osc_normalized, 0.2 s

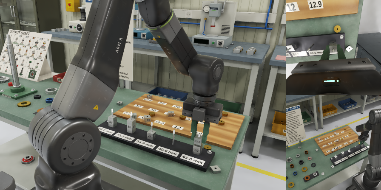R 427 -193 61, 0 0 -100, 0 -100 0, 23. Base. Camera -254 -365 468, 81 45 -37, 50 -87 2

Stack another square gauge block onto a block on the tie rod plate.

[-0.001, -0.001, -0.026, 0.000, 0.000, 0.000, 1.00, 0.000, 0.000, 0.000]
